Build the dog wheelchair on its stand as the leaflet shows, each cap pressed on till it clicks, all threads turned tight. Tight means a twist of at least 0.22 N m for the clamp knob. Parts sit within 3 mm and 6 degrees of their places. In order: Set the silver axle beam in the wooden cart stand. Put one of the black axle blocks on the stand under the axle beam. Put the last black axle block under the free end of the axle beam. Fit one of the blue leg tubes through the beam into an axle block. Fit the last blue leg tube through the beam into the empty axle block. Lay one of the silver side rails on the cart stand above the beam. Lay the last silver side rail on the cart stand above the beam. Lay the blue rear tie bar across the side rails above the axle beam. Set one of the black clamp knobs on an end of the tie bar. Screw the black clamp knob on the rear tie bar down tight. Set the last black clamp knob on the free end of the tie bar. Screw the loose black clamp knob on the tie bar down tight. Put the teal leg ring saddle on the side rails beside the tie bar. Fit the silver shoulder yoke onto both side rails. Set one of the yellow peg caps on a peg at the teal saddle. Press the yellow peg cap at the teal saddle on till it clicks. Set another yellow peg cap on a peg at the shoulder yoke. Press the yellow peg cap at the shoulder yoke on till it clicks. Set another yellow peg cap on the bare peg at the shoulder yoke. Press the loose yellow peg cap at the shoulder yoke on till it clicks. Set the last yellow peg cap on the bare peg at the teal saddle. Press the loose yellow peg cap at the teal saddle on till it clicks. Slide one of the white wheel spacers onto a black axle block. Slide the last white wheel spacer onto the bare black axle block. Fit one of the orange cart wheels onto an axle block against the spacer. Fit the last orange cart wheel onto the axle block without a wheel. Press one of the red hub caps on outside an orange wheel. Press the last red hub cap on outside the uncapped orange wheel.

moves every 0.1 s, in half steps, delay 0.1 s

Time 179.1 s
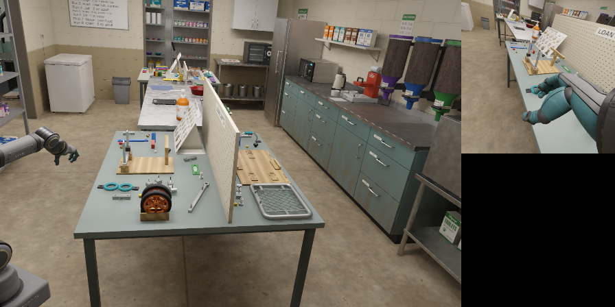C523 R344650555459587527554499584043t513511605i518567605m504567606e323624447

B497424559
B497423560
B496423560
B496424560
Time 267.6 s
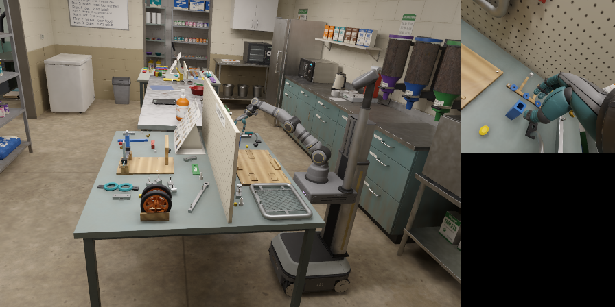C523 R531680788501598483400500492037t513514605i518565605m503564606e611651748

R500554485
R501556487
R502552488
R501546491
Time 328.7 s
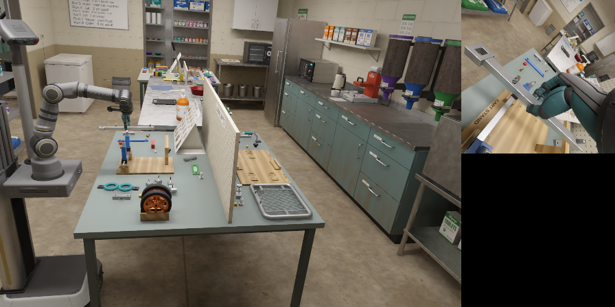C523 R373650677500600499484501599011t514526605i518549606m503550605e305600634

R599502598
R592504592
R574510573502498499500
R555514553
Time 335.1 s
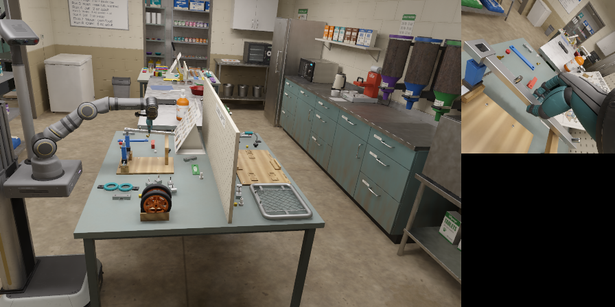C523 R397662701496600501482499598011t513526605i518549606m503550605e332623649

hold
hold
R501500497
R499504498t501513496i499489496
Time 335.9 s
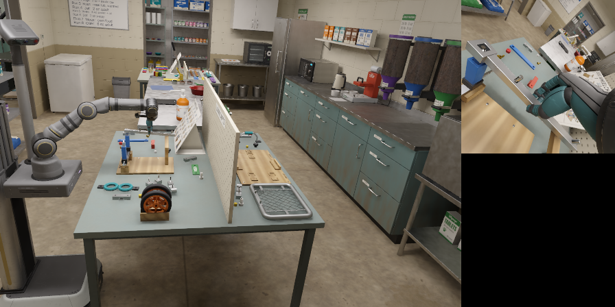C523 R397664701496600501482499598011t513526605i518549606m503550605e332623649

R499512498
hold
hold
R501500497
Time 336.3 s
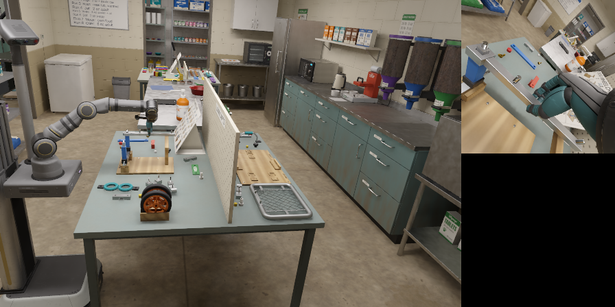C523 R396666701497600501481498598011t513526605i518549606m503550605e332622649

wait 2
Rt501509497i500493497m500498499
R499500498t500502500i500498500m500499500
Rt500499500i500501500m500501500
Rt500499500i500501500m500502500
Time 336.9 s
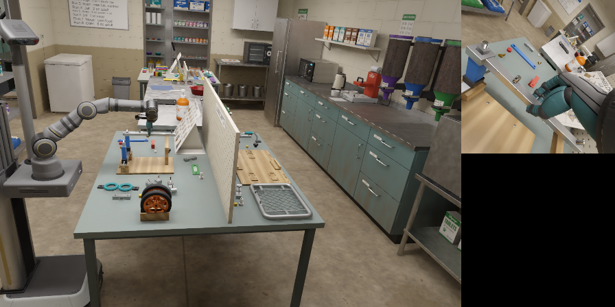C523 R397666700497600501481498598013t513524605i518550607m503550605e332622649

Rt500499500i500502500m500503500
Rt500498500i500503500m500503500
Rt500494499i499508499m500507500
Rt500493500i500510499m500508500
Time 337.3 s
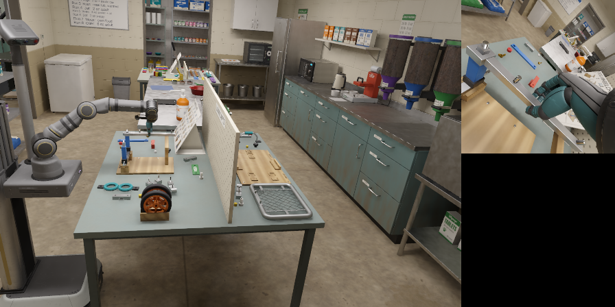C523 R396666701497600501481498598020t513522605i518554606m503555605e332622649

Rt500496500i500507499
hold
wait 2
R501492497
R498470496
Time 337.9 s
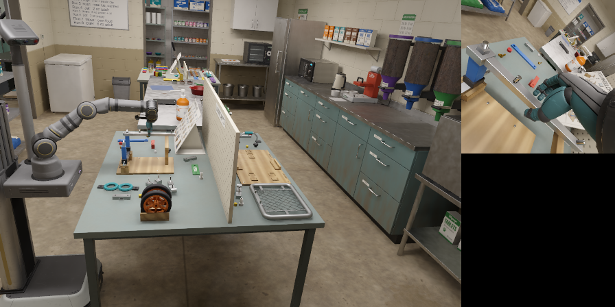C523 R396666701497600501481498598031t513517605i518561605m503561605e332622649

R494446492
R485426480500504500500
R475424465500512500500
R472442449499536498500
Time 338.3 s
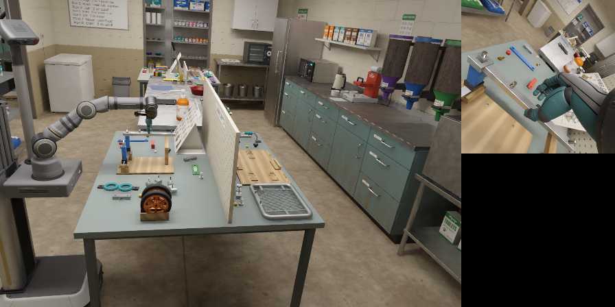C523 R395658699497600501482498598031t513517605i518561605m503561605e330619647

R471464434499560498500
R470484422500576500500
R470494411500582500500
R470498406500584500500
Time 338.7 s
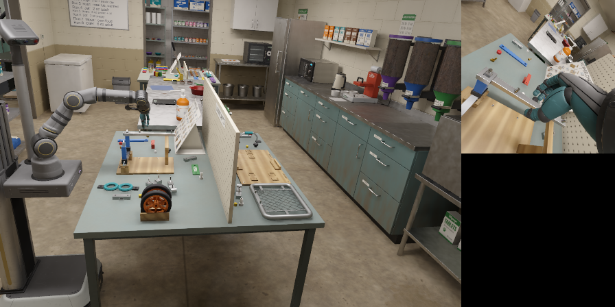C523 R391651689498600502515498599031t513517605i518561605m503561605e313604640

R470500406500584500500
R470500406498584501500
R472498406498584501500
R472498408498584501500
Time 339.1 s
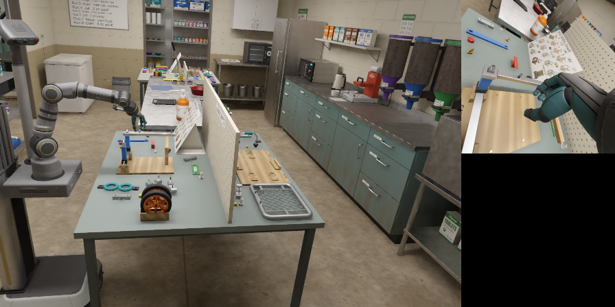C523 R386651673499600502559499581031t513517605i518561605m503561605e296597627

R472498408500584500500
R473498409500584500500
R473496409498584501500
R472496408498584501500
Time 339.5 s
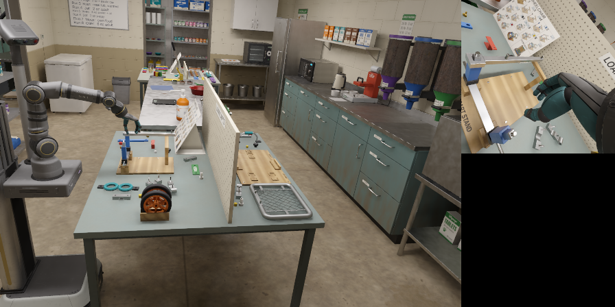C523 R381651658500600502590499545031t513517605i518561605m503561605e284596617

R472496408498584501500
R474498407498586501500e452506494
R474498407498586501500
R474498407498586501500
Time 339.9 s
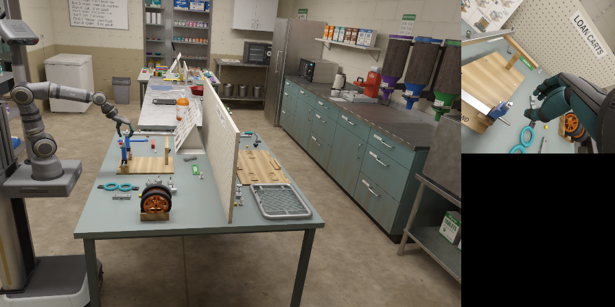C523 R376651643500600502600500499031t513517605i518561605m503561605e275598615

R474498407498586501500
R472498408498586501500
R473498409499584503500
R475498413499580503500
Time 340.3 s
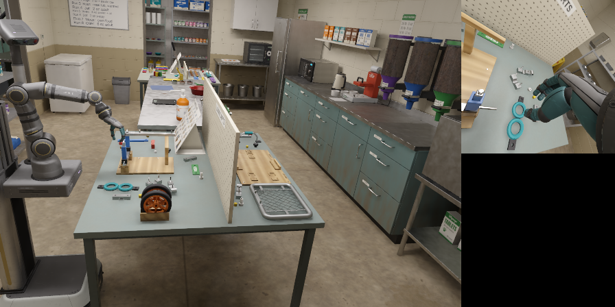C523 R372650630501600501591500457031t513517605i518561605m503561605e272598617

R479498422499572503500
R484498440498556501500
R489500457498540501500
R494500476
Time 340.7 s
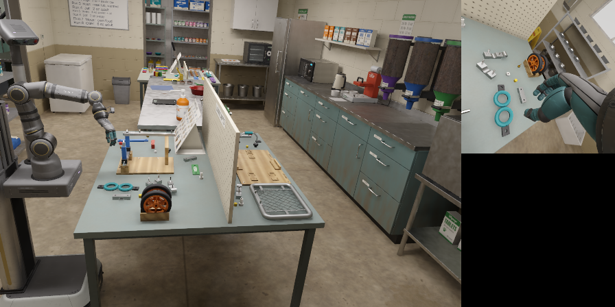C523 R368650617500600500565500424031t513517605i518561605m503561605e272598620

hold
hold
hold
hold
hold
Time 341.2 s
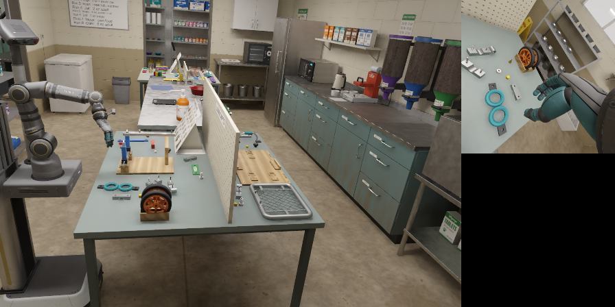C523 R367650614500600500558500419031t513517605i518561605m503561605e273597620

hold
R503500501
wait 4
B500498501
B498494502
B497488505
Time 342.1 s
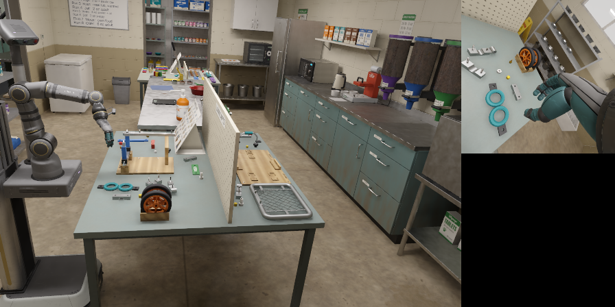C523 R368650614500600500558500419031t513517605i518561605m503561605e273597619

B495482507
B494476510
B492471512
B491466514
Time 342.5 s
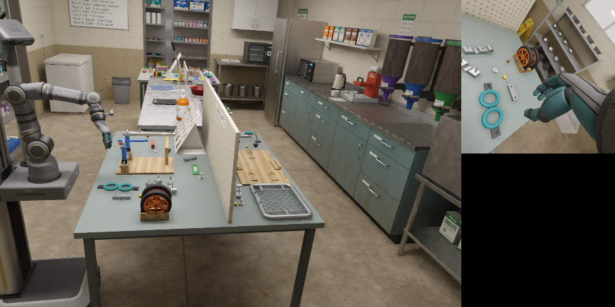C523 R367650608500600500560500420031t513517605i518561605m503561605e272597613

B489461516
B488456518
B487451520
B486446522
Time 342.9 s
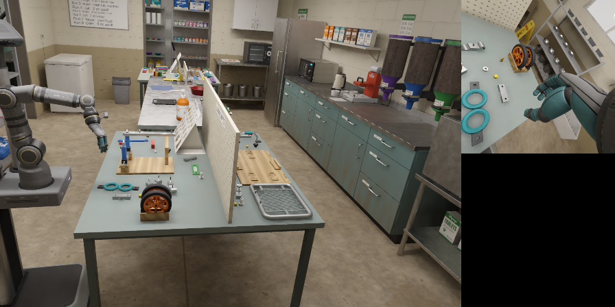C523 R366650595500600500564500423031t513517605i518561605m503561605e271597597

B485442523
B485439525
B484436526
B483433528
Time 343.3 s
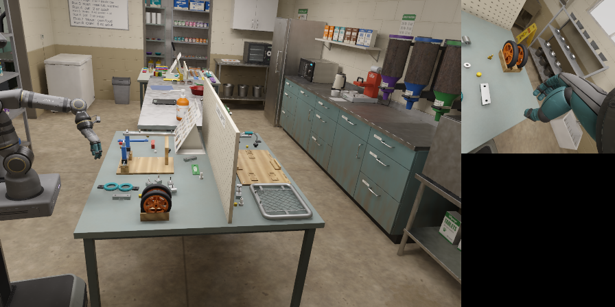C523 R365650576500600500569500428031t513517605i518561605m503561605e271597572

B482431528
B482429529
B482427530
B482425531
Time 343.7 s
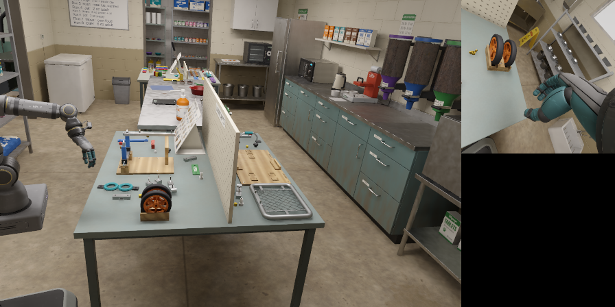C523 R367650551500600500576500435031t513517605i518561605m503561605e273597535

B481425530
B481425530
B481426530
B482426530
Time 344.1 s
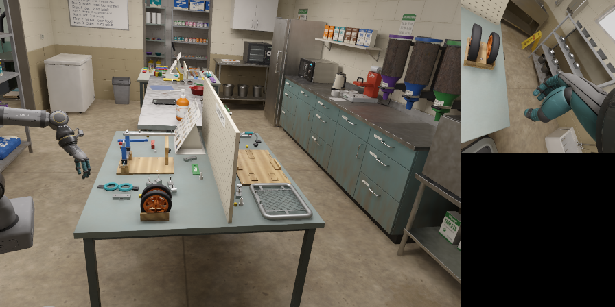C523 R370650528500600500581500442031t513517605i518561605m503561605e279597503

B482428530
B482429529
B483431528
B483434527
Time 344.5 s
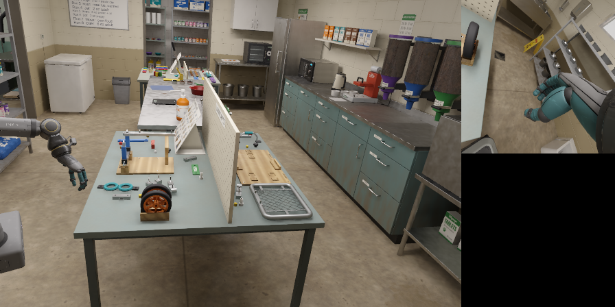C523 R375650508500600500585500448031t513517605i518561605m503561605e285597481

B484437526
B485441524
B486444523
B487448521
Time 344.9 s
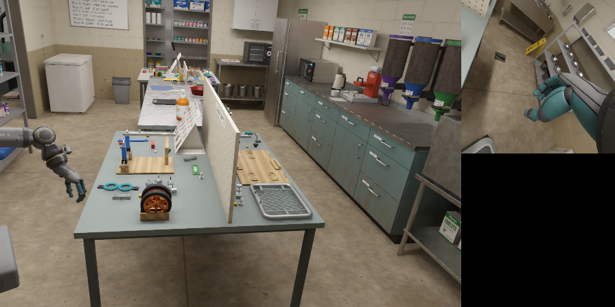C523 R382650488500600500589500455031t513517605i518561605m503561605e295597449

B488453519
B489458517
B490463516
B491468514
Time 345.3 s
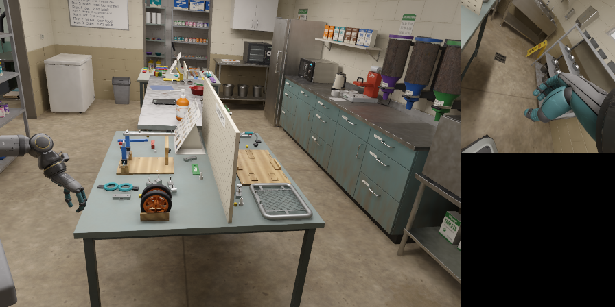C523 R387650476500600500591500459031t513517605i518561605m503561605e301597436

B492473511
B494479508
B496484506
B498490504
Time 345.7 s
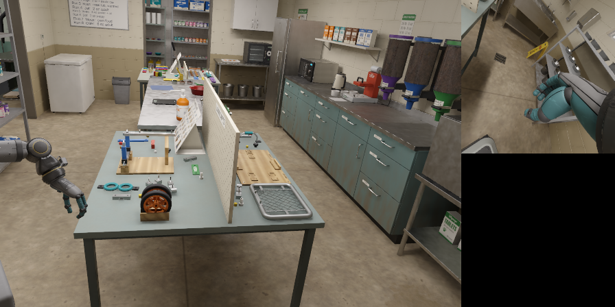C523 R390650468500600500593500462031t513517605i518561605m503561605e307597423

hold
B501498501
B504496501
B508492502
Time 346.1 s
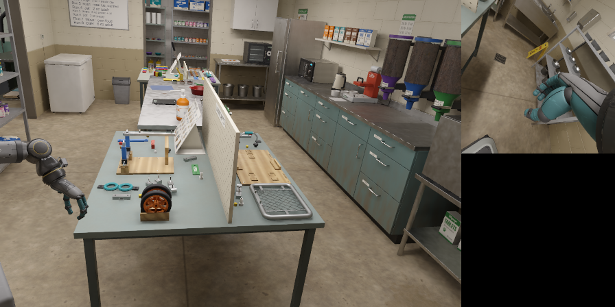C523 R390650468500600500593500463031t513517605i518561605m503561605e307597422

B511488503
B514485505
B517482506
B520478507
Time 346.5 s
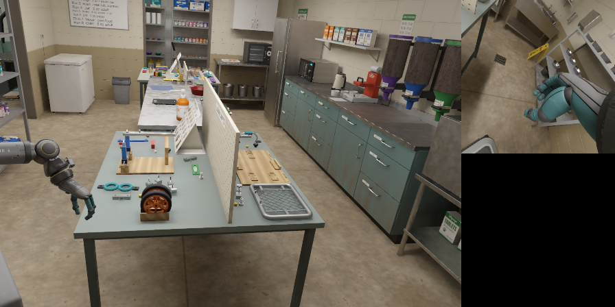C523 R397650468500600500593500464031t513517605i518561605m503561605e313597422

B523475507
B526472508
B529469509
B532466510
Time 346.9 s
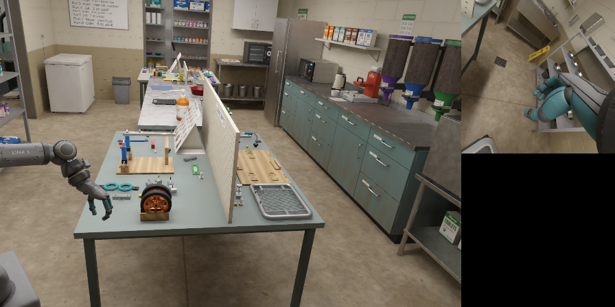C523 R411650469500600500594500466031t513517605i518561605m503561605e327597420

B534464511
B537462511
B539459512
B541456513
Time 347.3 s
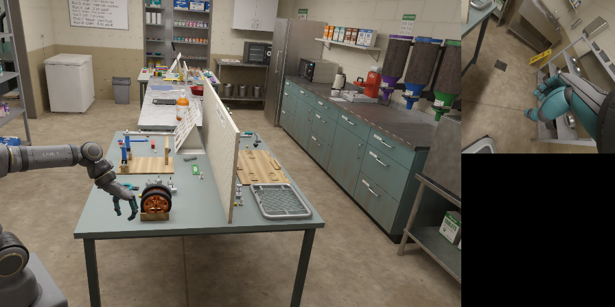C523 R430650470500600500595500469031t513517605i518561605m503561605e348597419

B543454514
B545452514
B547450515
B549449515
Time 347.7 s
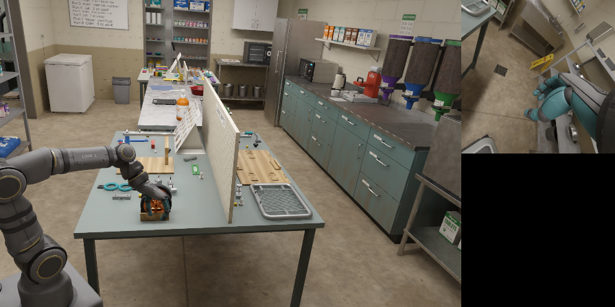C523 R455650473500600500596500472031t513517605i518561605m503561605e374597419

B550448515
B551446516
B552445517
B553444517
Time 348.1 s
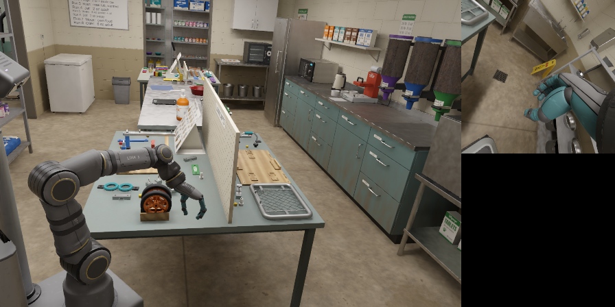C523 R487650478500600500597500477031t513517605i518561605m503561605e412597420

B554444516
B554444516
B554443517
B554443517
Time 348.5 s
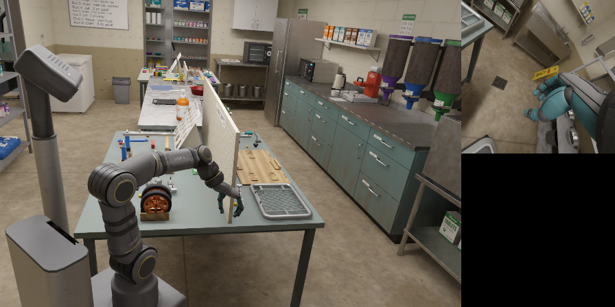C523 R516650484500600500598500482031t513517605i518561605m503561605e444597423

B554443517
B554444517
B553444517
B552445516
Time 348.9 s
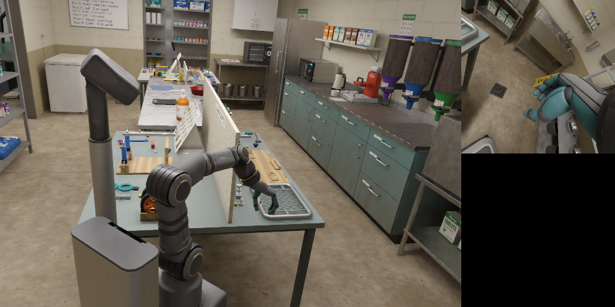C523 R542650491500600500599500487031t513517605i518561605m503561605e469597426

B551446516
B550448516
B549449515
B547450515
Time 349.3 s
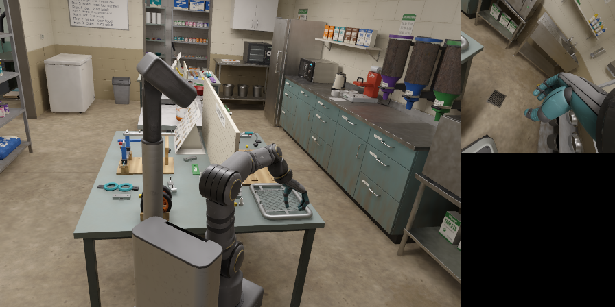C523 R570650500500600500600500491031t513517605i518561605m503561605e500597431

B545452514
B544454514
B542456513
B539458512
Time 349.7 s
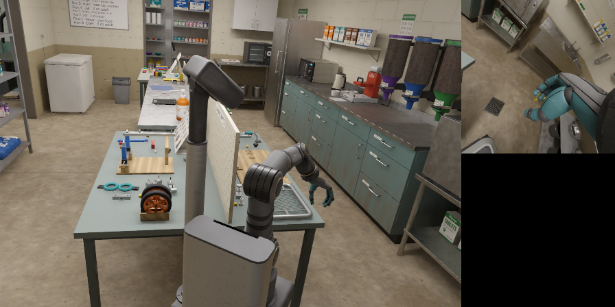C523 R596650510500600500600500496031t513517605i518561605m503561605e533597439

B537461511
B534464511
B532466510
B529469509
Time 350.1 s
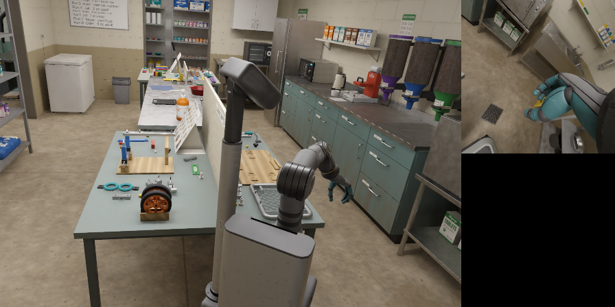C523 R613650516500600500600500499031t513517605i518561605m503561605e549597443

B527472508
B523475508
B520478507
B517481506
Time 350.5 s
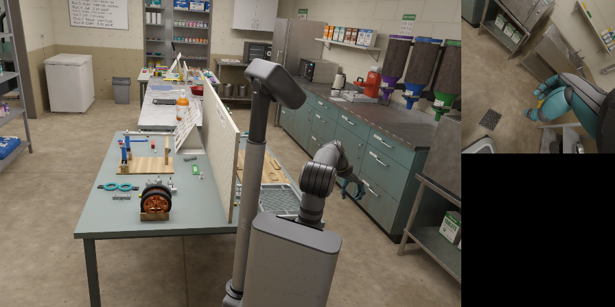C523 R627650522500600500600500501031t513517605i518561605m503561605e568597448

B515485504
B511488503
B508492502
B505495502
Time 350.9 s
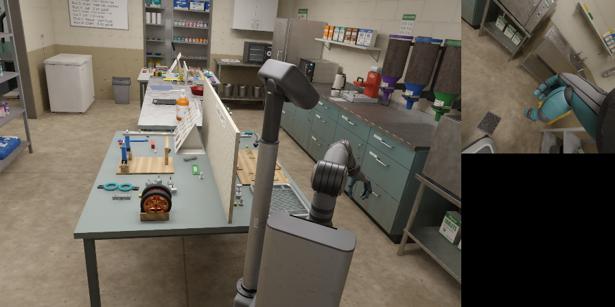C523 R633650525500600500600500502031t513517605i518561605m503561605e575597450

hold
B501496504
R500500500 B503492509
B506486515
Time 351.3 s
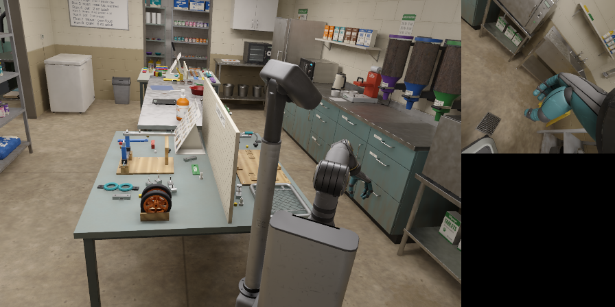C523 R634650526500600500600500504031t513517605i518561605m503561605e577597451

B508480520
B510475526
B512470532
B515465537
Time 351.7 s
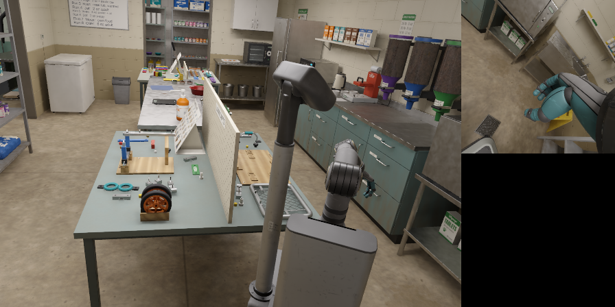C523 R638650529501600500599499511031t513517605i518561605m503561605e587597451

B518459541
B520455546
B521452551
B523449556
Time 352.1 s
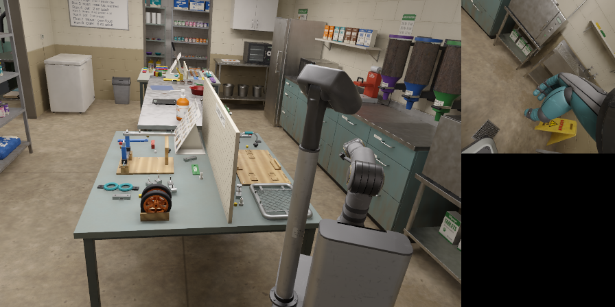C523 R648650538500600500597500524031t513517605i518561605m503561605e608597455

B524446560
B526442563
B527439565
B529437568
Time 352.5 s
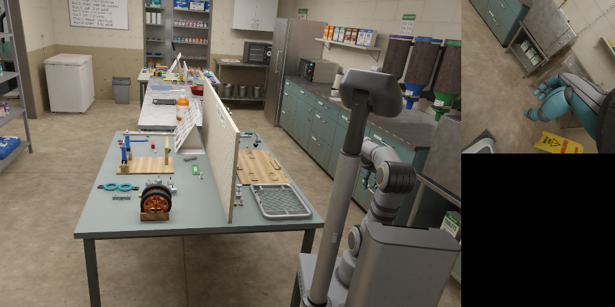C523 R656650548500600500592500539031t513517605i518561605m503561605e626597459

B531435571
B532433573
B532431574
B532430575
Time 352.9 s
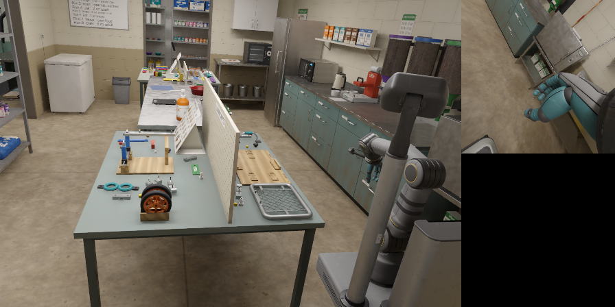C523 R665650567500600500581500559031t513517605i518561605m503561605e659597474

B533430575
B533430575
B532431575
B532432575
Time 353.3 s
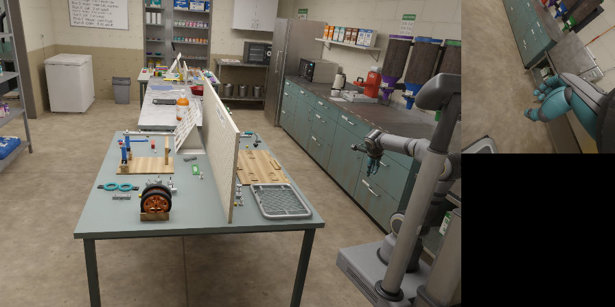C523 R669650582500600500568500573031t513517605i518561605m503561605e679597486

B532433573
B531434571
B528435569
B528438567
